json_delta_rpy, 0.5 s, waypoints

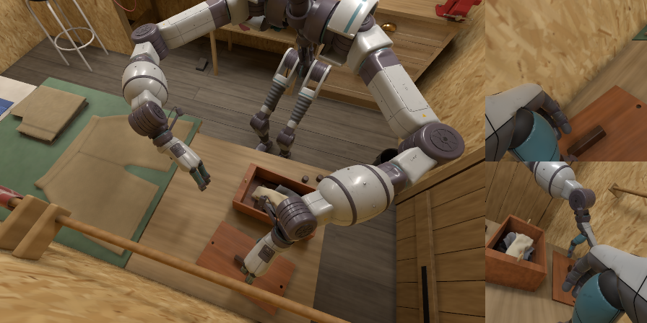R 784 42 957, 4 24 -97, 17 96 24, 52, tips 21 22 153, 30 94 155, 6 94 154. L 879 359 893, 1 -1 -100, -100 1 -1, 36, tips 21 -30 153, 30 -86 154, 6 -87 155. Camera 974 356 1690, -40 -27 -88, -59 81 2

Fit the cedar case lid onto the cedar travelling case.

{"right": {"position": {"x": -0.1, "y": 0.5, "z": 1.3}, "rotation": {"roll": 0.0, "pitch": -0.1, "yaw": -0.1}, "grip": 0.43, "thumb": {"thumb_x": 0.1, "thumb_y": -0.2, "thumb_z": 0.0}}, "left": {"position": {"x": 16.1, "y": -17.1, "z": -29.5}, "rotation": {"roll": 0.6, "pitch": 0.6, "yaw": 7.0}, "thumb": {"thumb_x": 0.0, "thumb_y": 0.3, "thumb_z": 0.1}, "index": {"index_x": 0.0, "index_y": -0.2, "index_z": 0.0}, "middle": {"middle_x": 0.0, "middle_y": -0.4, "middle_z": 0.3}}}
